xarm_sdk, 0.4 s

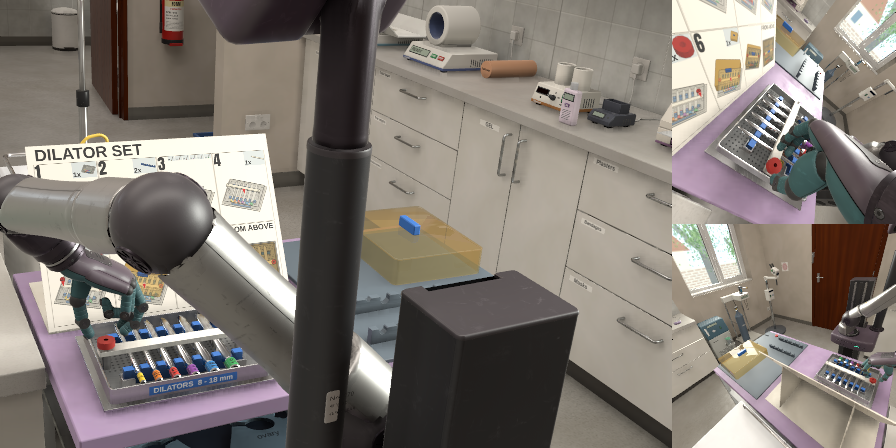R 459 215 75, 0 0 -100, -2 -100 0, 34, tips 14 22 125, 24 72 125, 6 71 125, -10 41 65, -22 39 60. Base. Camera -612 480 679, 80 -47 -36, -48 -87 8
arm.set_servo_cartesian([458.7, 214.8, 75.3, 180.0, -0.2, -0.9])
arm.set_gripper_position(302)
arm.move_thumb(14.3, 22.4, 124.7)
arm.move_index(24.2, 71.7, 125.2)
arm.move_middle(6.3, 71.3, 124.9)
arm.move_ring(-9.9, 40.6, 64.9)
arm.move_little(-21.5, 39.0, 59.6)
base.move(0.0, 0.0, 0.0)

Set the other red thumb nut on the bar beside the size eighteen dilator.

arm.set_servo_cartesian([465.1, 192.6, 86.2, 179.9, -0.1, 3.0])
arm.set_gripper_position(297)
arm.move_thumb(13.7, 21.8, 124.5)
arm.move_index(24.2, 70.7, 125.2)
arm.move_middle(6.3, 70.7, 124.9)
arm.move_ring(-9.9, 40.7, 65.8)
arm.move_little(-21.0, 39.2, 59.2)
